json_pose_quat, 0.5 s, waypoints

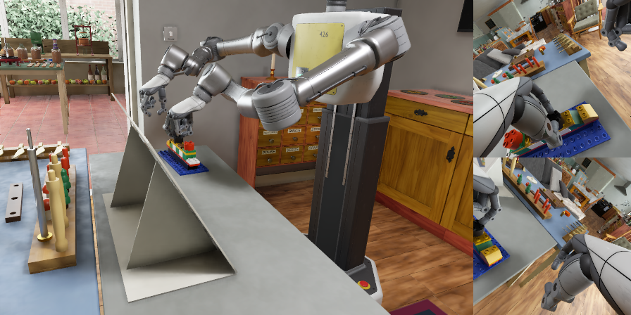R 548 -380 114, 0 0 -100, 98 20 0, 15, tips 16 29 122, 18 72 123, 7 47 80, -11 44 71. L 533 -188 78, 1 -13 -99, -100 0 -1, 6, tips 17 -35 121, 19 -67 122, 7 -48 67, -11 -46 61. Base. Camera 985 863 414, -52 -79 -33, -85 53 5
{"right": {"position": [0.548, -0.380, 0.114], "rotation": [0.001, -0.634, -0.774, -0.001], "gripper": 0.015, "thumb": [0.016, 0.029, 0.122], "index": [0.018, 0.072, 0.123], "middle": [0.007, 0.047, 0.080], "ring": [-0.011, 0.044, 0.071]}, "left": {"position": [0.533, -0.188, 0.078], "rotation": [0.045, 0.705, -0.706, 0.051], "gripper": 0.006, "thumb": [0.017, -0.035, 0.121], "index": [0.019, -0.067, 0.122], "middle": [0.007, -0.048, 0.067], "ring": [-0.011, -0.046, 0.061]}, "base": [0.000, 0.000, 0.000]}

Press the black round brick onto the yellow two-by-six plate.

{"right": {"position": [0.549, -0.380, 0.113], "rotation": [0.002, -0.633, -0.774, -0.001]}, "left": {"position": [0.533, -0.188, 0.083], "rotation": [0.045, 0.705, -0.706, 0.048], "gripper": 0.018, "thumb": [0.016, -0.026, 0.123], "index": [0.018, -0.076, 0.124], "middle": [0.007, -0.046, 0.076], "ring": [-0.011, -0.043, 0.068]}}
